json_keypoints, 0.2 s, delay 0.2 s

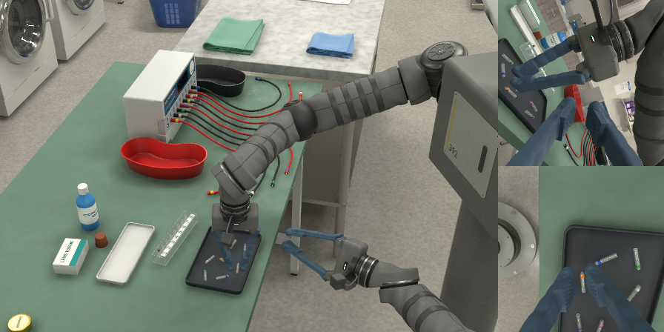R 595 -65 45, 0 0 -100, 97 -24 0, 11. L 484 -12 140, 67 -74 0, -37 -34 86, 13. Camera 819 1003 1130, -19 -78 -60, -97 24 -2
{"right": {"points": [594.9, -65.1, 165.2, 580.3, -61.5, 45.1, 610.4, -69.0, 45.2]}, "left": {"points": [403.5, 77.1, 139.9, 477.7, -17.7, 153.8, 490.0, -6.5, 125.3]}}

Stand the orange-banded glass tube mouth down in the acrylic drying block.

{"right": {"points": [594.5, -70.1, 151.5, 579.6, -67.3, 31.4, 610.0, -73.4, 31.5]}, "left": {"points": [403.8, 76.9, 140.0, 477.9, -17.8, 153.8, 490.2, -6.6, 125.3]}}
